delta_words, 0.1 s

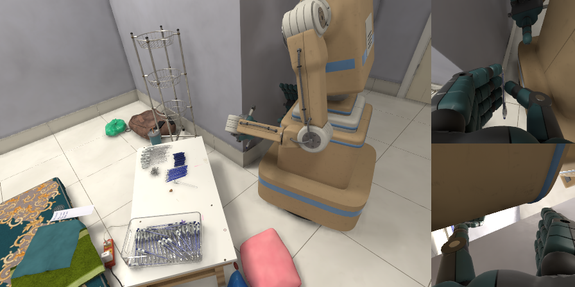R 328 640 1162, -65 -50 -58, 27 -85 44, 156, tips 0 -96 181, 43 93 184, 14 93 184, -14 93 184, -43 93 184. L 136 712 1030, 39 62 69, 80 14 -58, 3, tips 0 16 179, 43 -13 183, 14 -13 183, -14 -13 183, -43 -13 183. Camera 847, -5 60 80, 100 9 0

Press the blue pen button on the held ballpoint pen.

R left 1t500500500i500500500m500500500r500500500l500500500 L right 18 up 19 away 6 tipaway 7 cw 1 tipright 7 close 3t500489496i500507497m500508497r500508497l500508497
